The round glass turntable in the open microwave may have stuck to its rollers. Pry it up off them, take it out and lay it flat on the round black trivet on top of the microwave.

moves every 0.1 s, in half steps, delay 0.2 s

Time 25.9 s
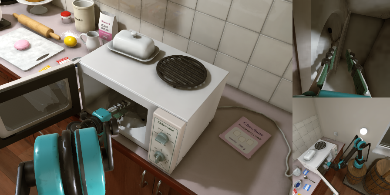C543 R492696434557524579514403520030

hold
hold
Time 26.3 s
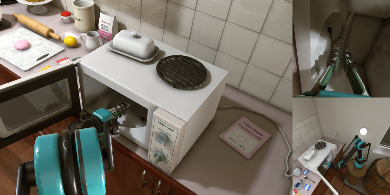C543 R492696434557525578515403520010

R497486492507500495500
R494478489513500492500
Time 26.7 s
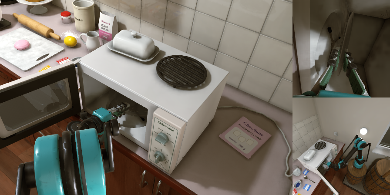C543 R492695434557524579514403519010

R480466467518500487500
R479472471516500487500
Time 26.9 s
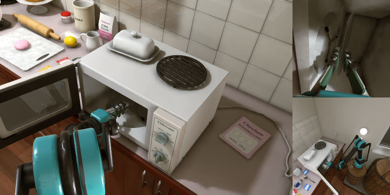C543 R490692432557518580511402514010

R489482482513500492500
R495490495
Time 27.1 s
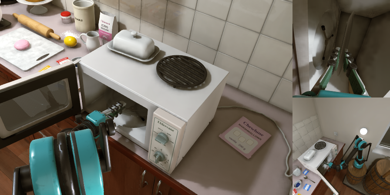C543 R488689428558510581506400508010

hold
R502496498
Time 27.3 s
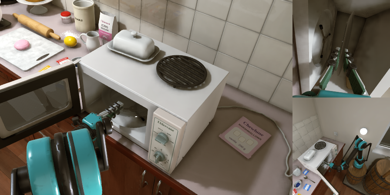C543 R486687426559505581503400504010

R499496496503500495500
R492492487
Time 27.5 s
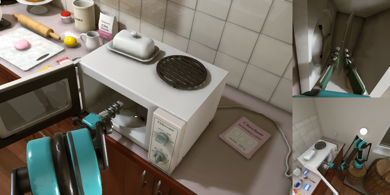C543 R486687426558505581503400504010

R483488474506500497500
R471484458508502497500
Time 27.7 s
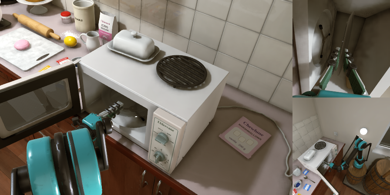C543 R486687426558504581503400504010

R460484446507502495500
R450484435505504495500
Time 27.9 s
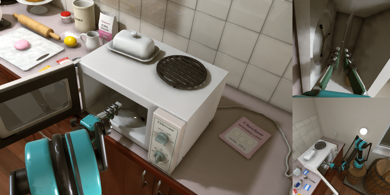C543 R484687424559504581502400503010

R447484428505504495500
R443486427506504497500
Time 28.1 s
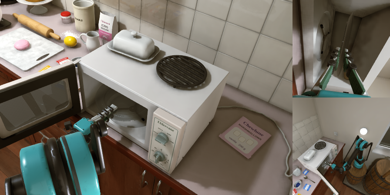C543 R480685418560502580501400501010

R443486427506504497500
R441484427
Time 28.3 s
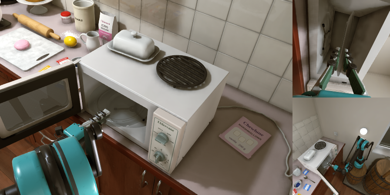C543 R474684410562500579500400500010

R443484427
R445480426504500497500
